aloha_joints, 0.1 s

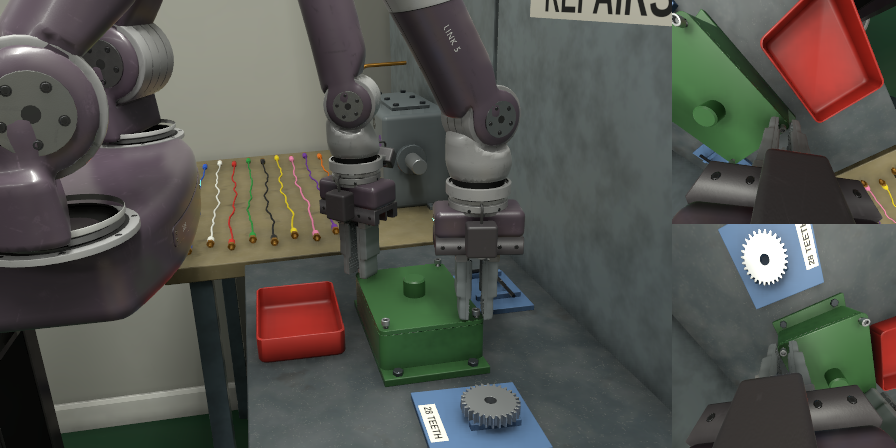R joints -17 36 31 82 0 31 119, 463 -68 76, -1 -1 -100, -98 21 1, 16. L joints -20 22 38 107 2 12 -120, 352 82 75, 0 -1 -100, -66 75 0, 16. Torso joints 788. Base. Camera 239 -709 428, 10 93 -34, 99 -12 -6
[-0.348, 0.389, 0.666, 1.867, 0.028, 0.216, -2.097, 0.18, -0.295, 0.634, 0.549, 1.429, -0.007, 0.538, 2.080, 0.17, 0.788, 0.000, 0.000, 0.000]

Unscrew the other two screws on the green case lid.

[-0.350, 0.385, 0.674, 1.858, 0.029, 0.226, -2.593, 0.18, -0.296, 0.632, 0.551, 1.430, -0.010, 0.534, 2.573, 0.17, 0.788, 0.000, 0.000, 0.000]
